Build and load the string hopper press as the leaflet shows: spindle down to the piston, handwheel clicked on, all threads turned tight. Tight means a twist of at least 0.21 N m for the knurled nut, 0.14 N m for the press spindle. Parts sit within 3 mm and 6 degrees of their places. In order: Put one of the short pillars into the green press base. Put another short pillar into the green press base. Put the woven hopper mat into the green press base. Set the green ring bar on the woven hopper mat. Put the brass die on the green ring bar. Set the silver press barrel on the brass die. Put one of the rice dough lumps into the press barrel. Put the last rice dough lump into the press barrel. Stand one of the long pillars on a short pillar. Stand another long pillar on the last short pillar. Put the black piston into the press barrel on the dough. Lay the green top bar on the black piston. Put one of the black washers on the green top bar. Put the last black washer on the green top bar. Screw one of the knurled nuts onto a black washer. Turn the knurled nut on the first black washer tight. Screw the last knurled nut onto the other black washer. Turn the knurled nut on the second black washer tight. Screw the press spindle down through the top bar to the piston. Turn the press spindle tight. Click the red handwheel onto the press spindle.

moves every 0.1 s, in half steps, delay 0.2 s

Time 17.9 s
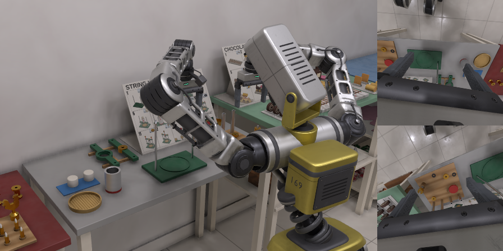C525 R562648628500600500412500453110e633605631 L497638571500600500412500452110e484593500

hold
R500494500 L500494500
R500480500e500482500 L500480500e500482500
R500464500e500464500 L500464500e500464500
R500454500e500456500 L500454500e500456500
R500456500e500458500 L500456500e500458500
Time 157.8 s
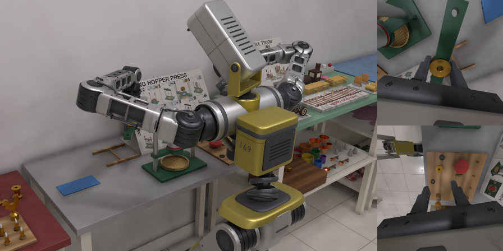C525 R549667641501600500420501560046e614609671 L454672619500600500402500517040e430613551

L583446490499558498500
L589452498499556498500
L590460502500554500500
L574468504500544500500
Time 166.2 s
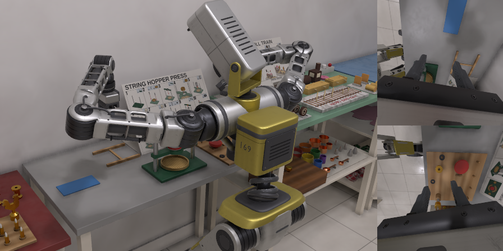C525 R549667641500600500420500560046e614610671 L431657587500600500443500582059e430621518

hold
hold
hold
hold
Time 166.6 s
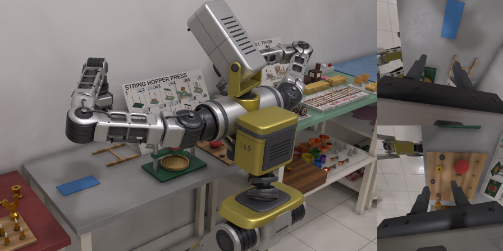C525 R549667641500600500420500560046e614610671 L428658586500600500443500582059e430622516

B496500501
B483500505
B467500509
B455500512
B452499513
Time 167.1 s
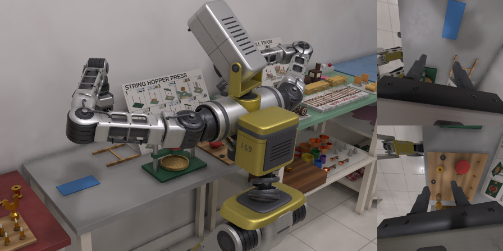C525 R550668638501600500420501560046e617610667 L430658581500600500442500582059e435622509

B458499511
B472500507
hold
L497502502
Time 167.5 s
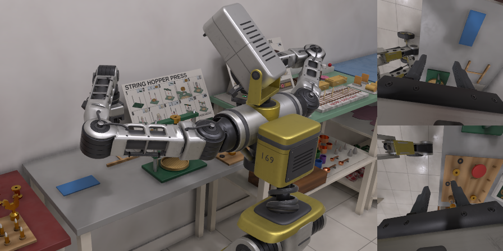C525 R559667624500600500418500557046e623610657 L441658563500600500440500580059e446622494

hold
hold
hold
hold
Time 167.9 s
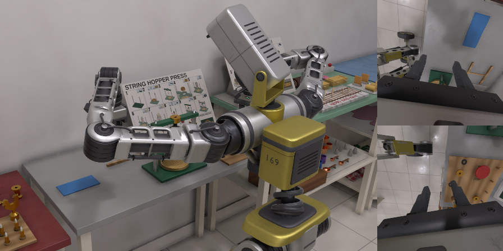C525 R560667622501600500418500557046e624609655 L442658561500600500439500580059e448622492

R498504501
R488522508
R476544518500502500500
R464564526
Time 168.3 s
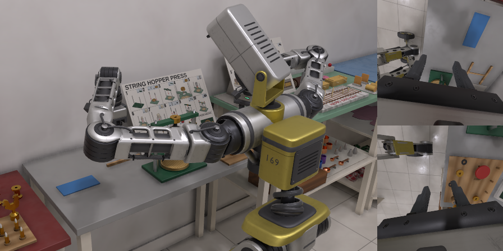C525 R560668622500600500418500557046e624610655 L442658561500600500439500580059e448622492

R457578530500502500500
R454584532501504502500e450526515
R452584533
R454582532501502502500
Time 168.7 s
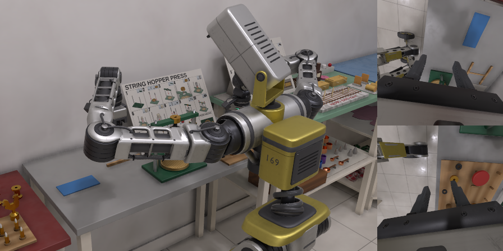C525 R551685629501600500419501559046e614616659 L442658561500600500439500580059e448622492

R456580531
R463564524501502502500
R473546517
R487524509499502503500
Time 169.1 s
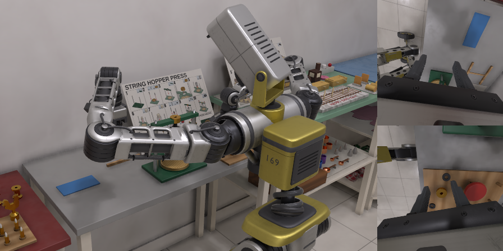C525 R542700634501600500420501559046e606621661 L442658561500600500439500580059e448622492

hold
hold
hold
hold
